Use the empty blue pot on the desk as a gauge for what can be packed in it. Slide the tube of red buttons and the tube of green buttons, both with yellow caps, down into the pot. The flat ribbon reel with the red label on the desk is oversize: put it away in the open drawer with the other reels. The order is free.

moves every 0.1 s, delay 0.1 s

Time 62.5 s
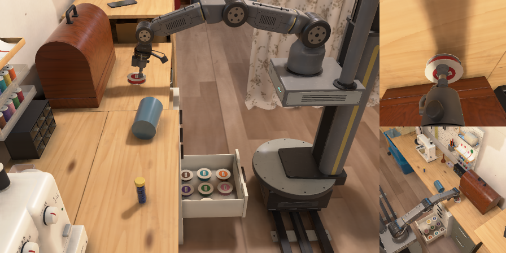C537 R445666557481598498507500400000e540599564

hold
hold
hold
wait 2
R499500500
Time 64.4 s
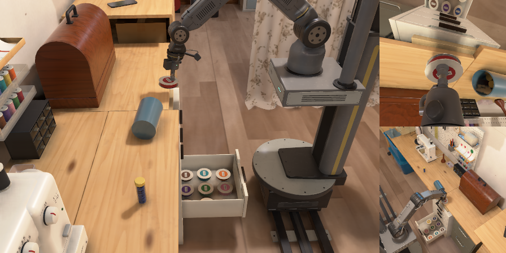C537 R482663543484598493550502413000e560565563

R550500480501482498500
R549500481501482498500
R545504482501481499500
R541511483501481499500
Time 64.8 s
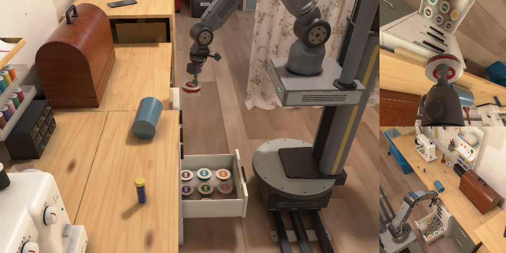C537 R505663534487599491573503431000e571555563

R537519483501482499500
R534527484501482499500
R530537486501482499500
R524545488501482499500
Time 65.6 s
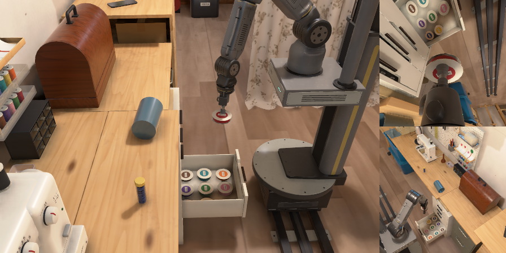C537 R531693522496599489598502481000e562565553

R514551491500484500500
R514550491501483500500
R513547492501484500500
R512542493501486500500
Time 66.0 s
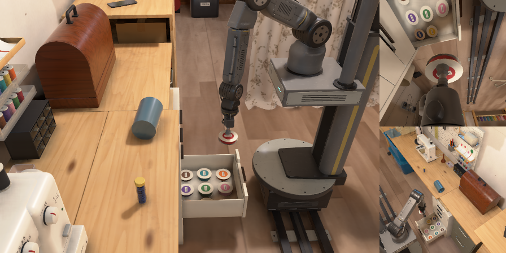C537 R537716518499599490600501507000e552583542

R509532495501490500500
R506522496500493500500
R503511498
R501503500500499500500
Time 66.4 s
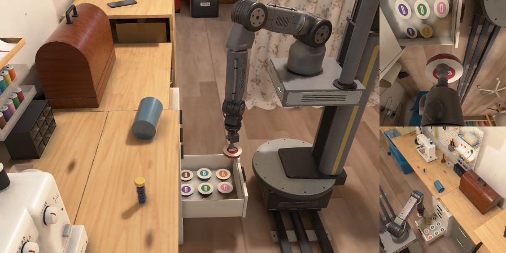C537 R542731515501600491597501524000e550596534

hold
hold
hold
R500503500e499503502
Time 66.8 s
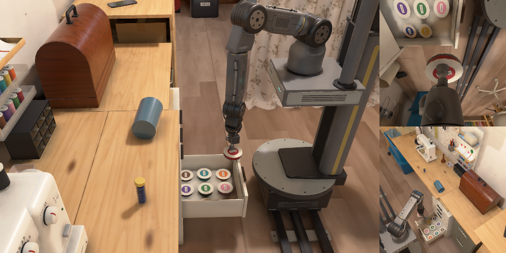C537 R542732515501600491597501524000e550597534

R500509500e499510502
R500516500e500516501
R500521500e500521500
R500525500e499525499
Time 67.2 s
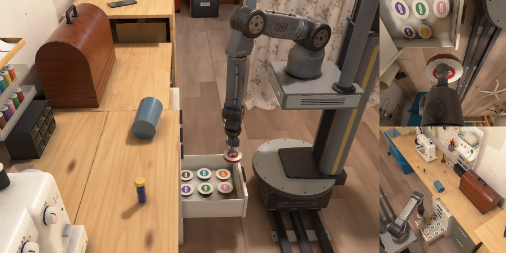C537 R542738515501600491597501524000e549601534

R500525500e499524499
R500521500e500521500
R500521500e500521500
R500521500e500521500
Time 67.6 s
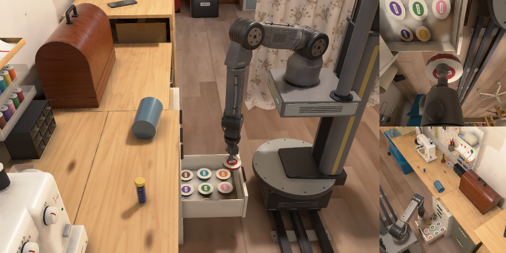C537 R542748515501600491597501524000e549612534

R500520500e500520501
R500520500e500520501
R500520500e500521500
R500520500e500520500
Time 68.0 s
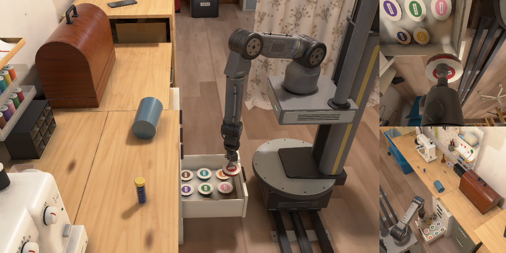C537 R542758515501600491597501524000e549621534

R500520500e500520500
R500519500e500519501
R500515500e501515502
R500509500e501509502
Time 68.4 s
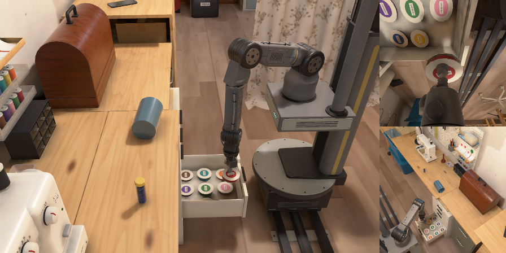C537 R542766515501600491597501524000e549630534

Re500503501
hold
hold
hold
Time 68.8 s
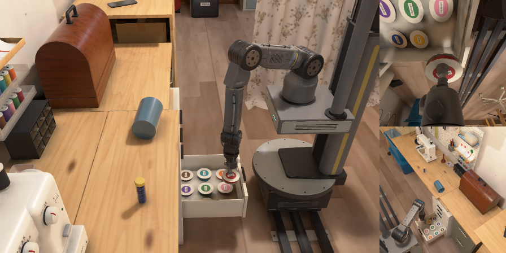C537 R542767515501600491597501524000e549632534

hold
R500512500
R499524500
R499533499
R499538499499500500500
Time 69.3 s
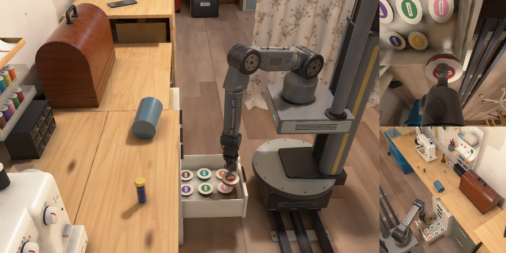C537 R541773515502600491597501524000e548638533

R499541499
R499541500
R499541500
R500541500
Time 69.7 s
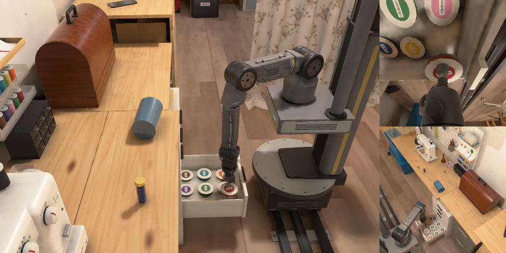C537 R541791515502600490597500524000e546655531

R500540500
R500538500
R500531500
R500523500
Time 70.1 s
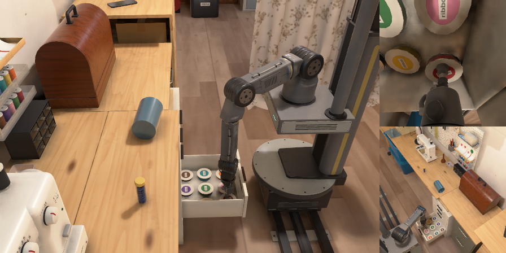C537 R541809515502600491597500524000e547673533

R500516500
R501511500
R500509500
R500508500500500500530
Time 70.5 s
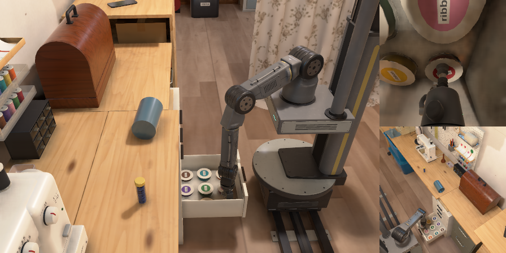C537 R541817515502600490597501524000e549682534

R500507500
hold
hold
hold
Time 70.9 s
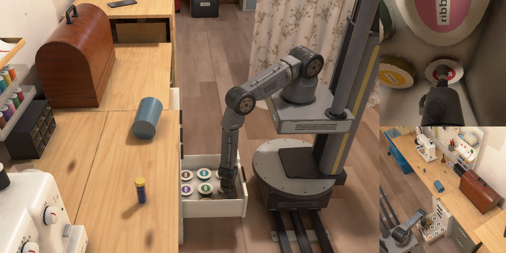C537 R541819514502600490597501524040e549684535

hold
hold
hold
R500491500
R500480500
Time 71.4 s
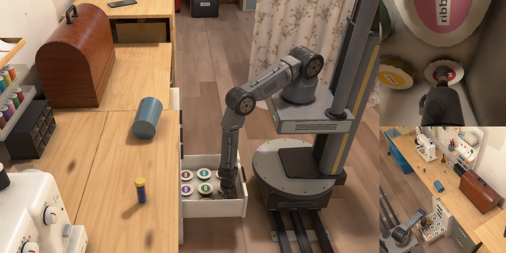C537 R541818514502600490597501524040e549684535

R500469500
R500460501
R500455500
R500452500
